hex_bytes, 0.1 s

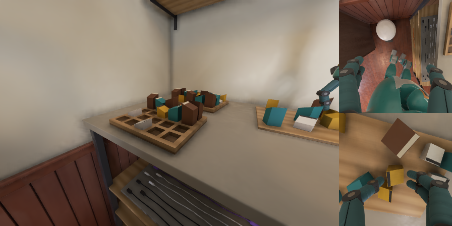R 566 110 362, 1 100 -1, 95 -1 -30, 46, tips 0 -32 146, 12 31 147, -12 31 147. L -236 -89 15, -1 100 1, 71 0 70, 126, tips 0 75 145, 12 -74 147, -12 -74 147. Base. Head -26 20. Camera 977, 0 34 94, 100 0 0

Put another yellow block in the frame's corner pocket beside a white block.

80080084B800800800A11800800800800800800800800800800800800800800800000800800800800800800800800800800800800800800
